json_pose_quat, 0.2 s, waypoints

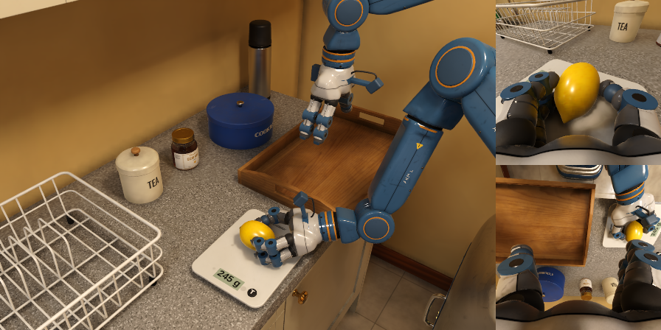R 492 7 246, 0 0 -100, 0 100 0, 115, tips 0 -72 116, 15 70 117, -15 70 117. L 516 197 48, 80 54 -25, 56 -83 0, 50, tips 0 37 116, 17 -32 117, -16 -37 117. Camera 175 683 655, 50 -64 -59, -79 -61 -1
{"right": {"position": [0.492, 0.007, 0.246], "rotation": [0.000, 0.000, -1.000, 0.000], "gripper": 0.115, "thumb": [0.000, -0.072, 0.116], "index": [0.015, 0.070, 0.117], "middle": [-0.015, 0.070, 0.117]}, "left": {"position": [0.516, 0.197, 0.048], "rotation": [0.180, -0.756, -0.231, -0.586], "gripper": 0.050, "thumb": [0.000, 0.037, 0.116], "index": [0.017, -0.032, 0.117], "middle": [-0.016, -0.037, 0.117]}}

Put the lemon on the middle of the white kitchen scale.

{"left": {"position": [0.515, 0.196, 0.050], "rotation": [0.180, -0.756, -0.231, -0.585], "gripper": 0.053, "thumb": [0.000, 0.039, 0.116], "index": [0.016, -0.035, 0.117], "middle": [-0.016, -0.039, 0.117]}}
